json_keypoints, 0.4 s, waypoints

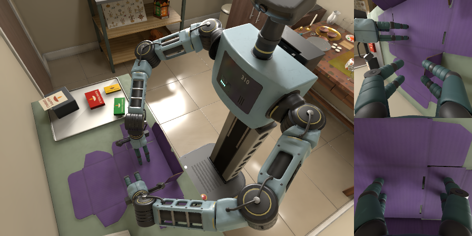R 462 -114 814, 0 0 -100, -1 -100 0, 112, tips 19 -66 131, 19 68 130, -19 68 131, -19 -67 131. L 547 60 895, -2 -66 -75, 3 75 -66, 34, tips 19 25 129, 19 -25 130, -19 -25 130, -19 24 130. Base. Camera 585 358 1723, -33 -49 -81, -88 48 7
{"right": {"points": [461.2, -114.1, 934.2, 462.1, -47.7, 814.6, 461.2, -179.4, 813.9], "thumb": [18.8, -65.7, 131.1], "index": [18.6, 68.4, 130.4], "middle": [-18.6, 67.6, 130.6], "ring": [-18.6, -66.6, 131.1]}, "left": {"points": [549.4, 139.4, 984.9, 547.2, 80.2, 877.2, 545.8, 39.8, 912.9], "thumb": [18.6, 24.9, 129.0], "index": [18.6, -25.2, 130.0], "middle": [-18.6, -25.4, 129.8], "ring": [-18.6, 24.2, 129.5]}, "base": [0.0, 0.0, 0.000]}

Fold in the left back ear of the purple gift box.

{"right": {"points": [460.3, -114.9, 925.8, 460.2, -53.1, 805.9, 460.2, -176.1, 805.7], "thumb": [18.9, -65.6, 131.9], "index": [18.6, 64.8, 132.0], "middle": [-18.6, 64.8, 131.9], "ring": [-18.6, -65.1, 131.8]}, "left": {"points": [548.6, 89.8, 948.5, 546.3, 44.2, 832.0, 544.5, -12.2, 875.9], "thumb": [18.6, 35.0, 130.3], "index": [18.6, -32.6, 131.3], "middle": [-18.6, -32.9, 131.1], "ring": [-18.6, 33.7, 130.3]}}
